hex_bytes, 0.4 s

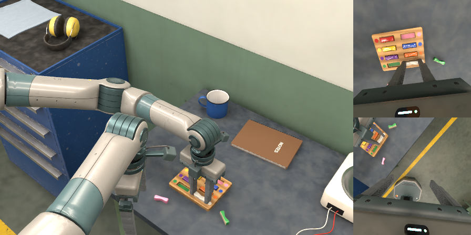R -106 818 576, 0 100 0, -10 0 -99, 128. L 63 1010 764, 0 100 0, 77 0 -63, 44. Camera 1889, -1 67 74, 100 1 0

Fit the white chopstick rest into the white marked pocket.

8008008008008008000007FD80180C800800800B3F
